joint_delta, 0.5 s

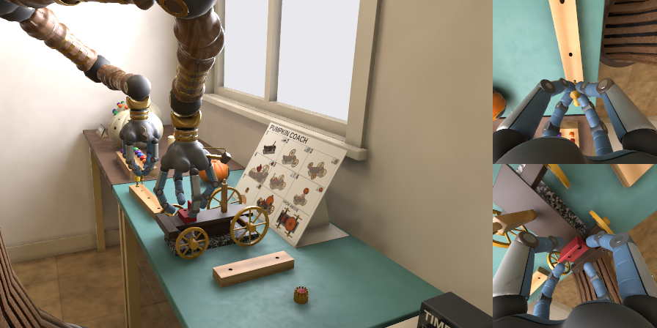R joints 53 92 -129 127 65 -59 -102, 475 -243 119, 0 0 -100, -100 -5 0, 64, tips 0 -42 179, 43 0 179, 0 41 178, -45 0 179. L joints 55 63 -117 131 52 -89 127, 422 135 106, 0 0 -100, -71 -70 0, 12, tips 0 15 178, 14 1 178, 0 -16 178, -17 0 178. Torso joints 463. Base. Camera 196 -1237 546, 39 87 -29, 91 -40 3

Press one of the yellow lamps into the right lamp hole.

R601521556520553467718501t500500500i500500500m501501500r502500500 L285461626454548418574489t500486491i477499486m500521487r522500486 B500500500
